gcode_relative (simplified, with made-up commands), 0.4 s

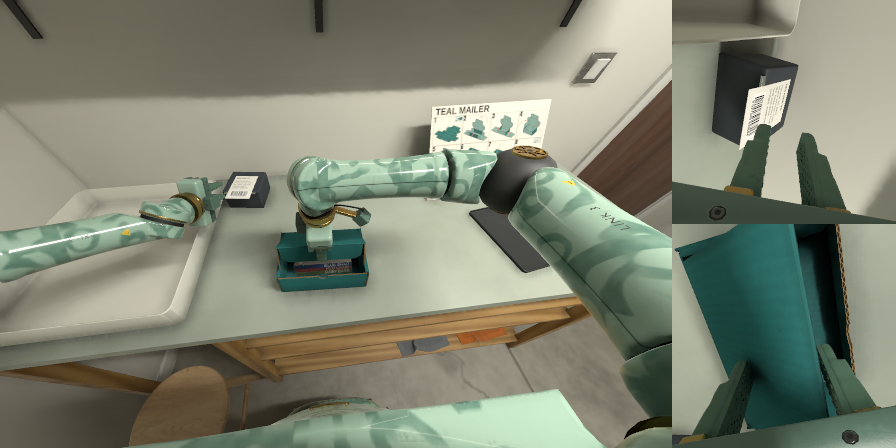R 447 -5 120, 14 -1 -99, -99 3 -14, 56. L 646 271 139, 90 -13 -41, 41 -5 91, 24. Base. Head -6 49. Camera 131 -8 549, 66 -7 -75, -10 -99 0

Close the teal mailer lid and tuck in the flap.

T1 G91 G1 X-5.0 Y0.1 Z-13.6 A0.3 B8.5 C0.0 S64.1
T2 G91 G1 X1.2 Y0.1 Z-0.1 A0.6 B-0.1 C-0.1 S24.3
